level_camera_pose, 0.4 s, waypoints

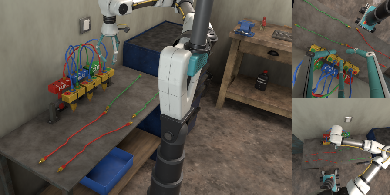R -130 622 1323, 3 100 7, -51 7 -86, 39, tips 0 -26 199, 23 13 199, -23 13 199. Base. Camera 929, 4 53 85, 100 -8 0
R467655581503600507449507414039t500500500i500500500m500500500 B500500500

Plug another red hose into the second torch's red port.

R483691560507599507430510429038
